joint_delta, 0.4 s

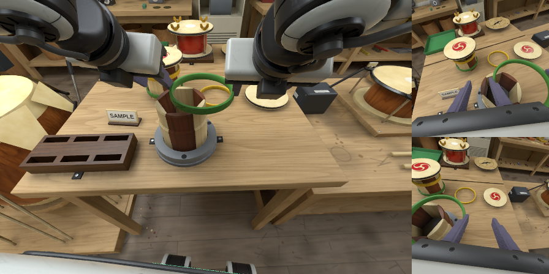R joints 120 25 -92 122 -104 93 97, 470 -71 200, 68 -6 -73, -4 -100 4, 68. L joints 113 48 -86 130 -108 89 79, 481 161 201, 69 -1 -72, -5 -100 -3, 52. Torso joints 257. Base. Head 6 49. Camera 147 8 403, 65 6 -76, 10 -100 0

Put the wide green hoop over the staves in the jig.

R492408510441491479526504 L490602516528519457429504 T499 B500500500
